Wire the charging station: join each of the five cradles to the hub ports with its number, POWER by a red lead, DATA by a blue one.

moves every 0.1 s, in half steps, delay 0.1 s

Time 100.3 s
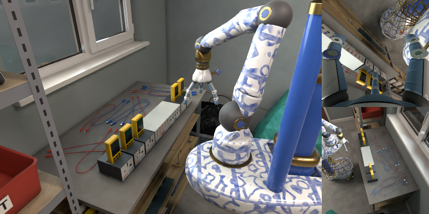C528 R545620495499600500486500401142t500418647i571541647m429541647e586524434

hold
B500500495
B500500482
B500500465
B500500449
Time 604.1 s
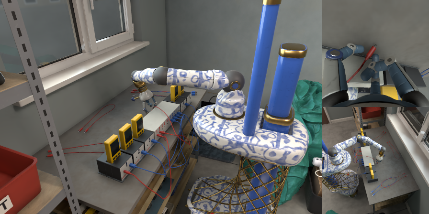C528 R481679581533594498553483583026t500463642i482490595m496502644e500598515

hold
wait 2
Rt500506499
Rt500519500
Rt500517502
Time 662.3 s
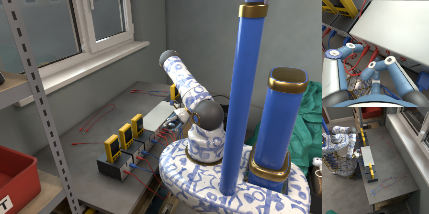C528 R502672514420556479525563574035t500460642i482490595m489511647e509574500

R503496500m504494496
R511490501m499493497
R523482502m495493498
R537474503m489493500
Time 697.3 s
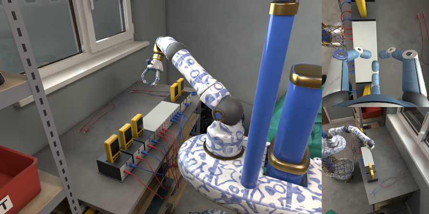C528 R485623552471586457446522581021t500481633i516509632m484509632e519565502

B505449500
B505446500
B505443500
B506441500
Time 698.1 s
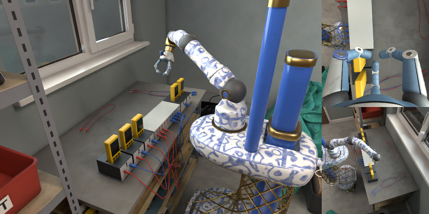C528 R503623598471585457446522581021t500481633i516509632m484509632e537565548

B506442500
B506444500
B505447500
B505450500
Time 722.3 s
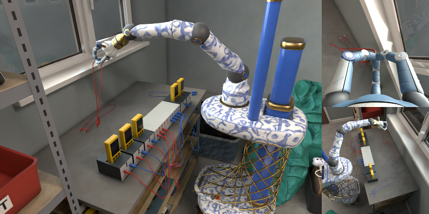C528 R413585540420557518492459591000t500494634i504503634m494506633e542550507

R557538490499504496500e542474472
R569526525499506496500t500512491i486491486m513490489
R563516554499506496500t500514489i483490483m515489486
R556512568499506496500t500516487i481488480m518488483
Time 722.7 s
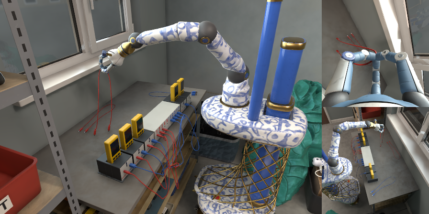C528 R424592541422559520494460591000t500494634i504503634m494506633e551542505

R553510571500508494500t500517485i479487477m520486480
R551514569499508493500t500519484i477486474m522485478
R550520570499508493500t500520482i476485471m523484475
R550528570499506493500t500519484i478486474m522485478
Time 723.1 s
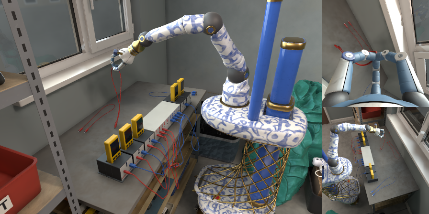C528 R436596556425562524497461592000t500494634i504503634m494506633e556535513

R549534566498506491500t500516487i481488480m518487483
R549534566495506491500t500512491i485491486m514490488
R549534566495506491500t500511492i487491487m512491490
R550538565498506491500
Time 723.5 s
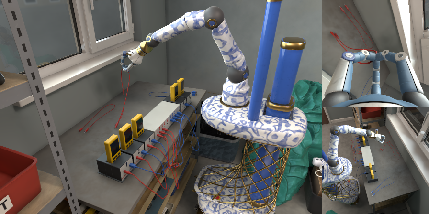C528 R447603571430566525499463593000t500494634i504503634m494506633e559532522

R548540562498506491500
R545546559497508490500
R544552557497506490500
R540560553495506491500
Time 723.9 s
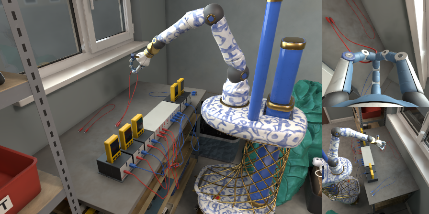C528 R458613584436571527501465594000t500494634i504503634m494506633e559530530

R539562551494506490500e482510534
R539564548495506488500e478512532
R536566545497506490500e479512537
R538566547495506491500e478514542
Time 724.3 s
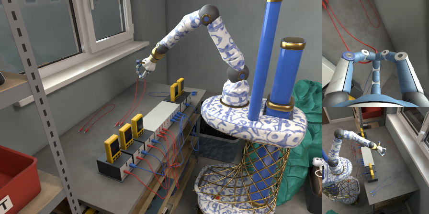C528 R466627594442577527502468595000t500494634i504503634m494506633e555533539

R538566547495504491500e480518544
R535568544494504490500e477522544
R534570539495504488500
R531574536495502488500
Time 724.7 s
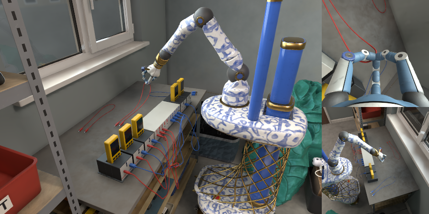C528 R474642604449582526504472596000t500494634i504503634m494506633e550537548

R529578533492500488500
R526578530492500488500
R525578529494500487500
R522570526495500488500
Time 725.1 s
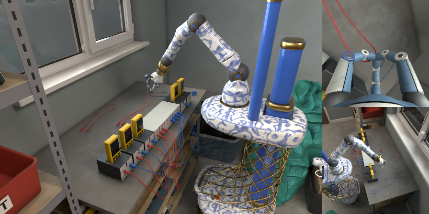C528 R480659611457587522502476597000t500494634i504503634m494506633e543546558

R520562523495500491500
R517548517496500493500
R512534511498500494500
R505516506
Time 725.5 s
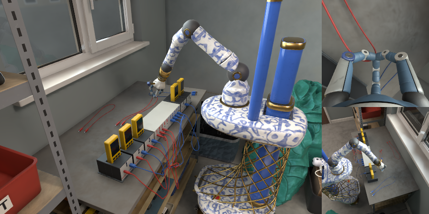C528 R484672616463591519500479598000t500494634i504503634m494506633e538553563

hold
hold
hold
R500500500
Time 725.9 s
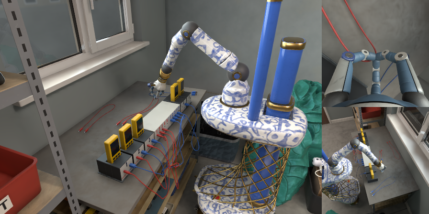C528 R485673616464591519500479598000t500494634i504503634m494506633e538553563

hold
hold
hold
hold
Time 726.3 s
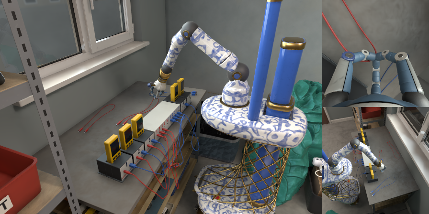C528 R485673616464591519500479598000t500494634i504503634m494506633e538553563

hold
hold
hold
hold
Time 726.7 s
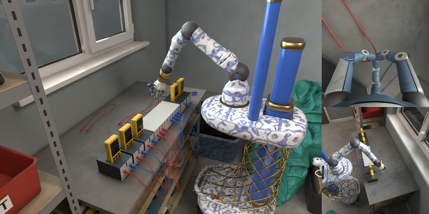C528 R485673616464591519500479598000t500494634i504503634m494506633e538553563

hold
hold
hold
hold
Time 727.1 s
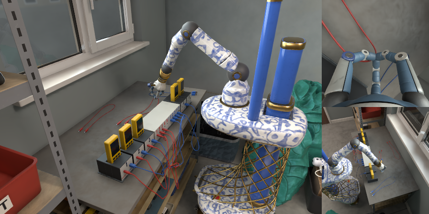C528 R485673616464591519500479598000t500494634i504504634m494506633e538553563

hold
Ri487491487
hold
Rt500510493i488492489m511491490
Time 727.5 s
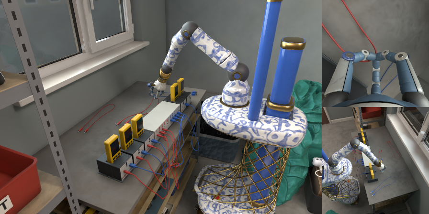C528 R485673616464591519500479598000t500494634i504504634m494506633e538553563

Rt500497504i499498501m501497502
Rt500469516i525513515m475512516
Rt500445517i547526517m449527517
Rt500441510i556532510m445531511
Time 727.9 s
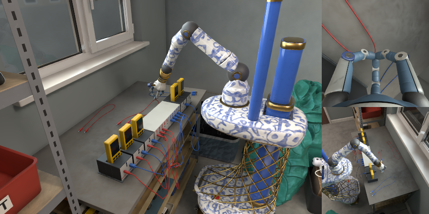C528 R485673616464591519500479598024t500477645i515509644m483510644e538553563

Rt500455499i541524501m462522500
Rt500474495i527516494m477513494
Rt500487496
Rt500494498m493504497
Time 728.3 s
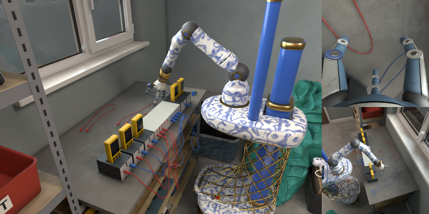C528 R485673616464591519500479598139t500421648i567538649m434538648e538553563

Rt500497499
hold
hold
Rt500501500
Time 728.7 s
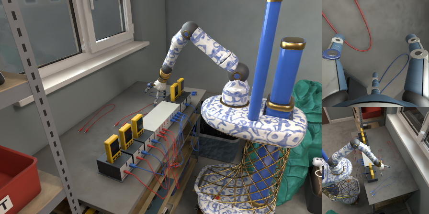C528 R485673616464591519500479598142t500417647i571541647m429541647e538553563

hold
hold
hold
hold
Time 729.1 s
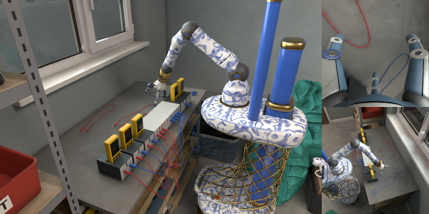C528 R485673616464591519500479598142t500418647i571541647m429541647e538553563

hold
hold
hold
hold
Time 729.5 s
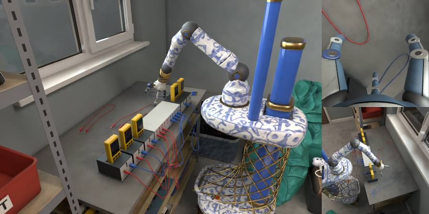C528 R485673616464591519500479598142t500418647i571541647m429541647e538553563

hold
hold
hold
hold
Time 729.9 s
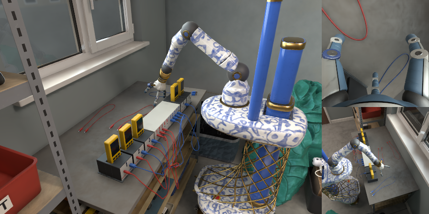C528 R485673616464591519500479598142t500418647i571541647m429541647e538553563

hold
hold
hold
hold
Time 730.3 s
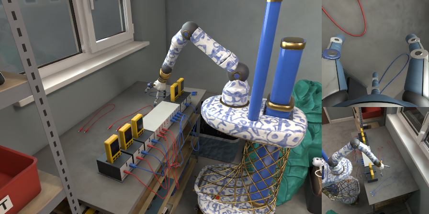C528 R485673616464591519500479598142t500418647i571541647m429541647e538553563

hold
hold
hold
hold
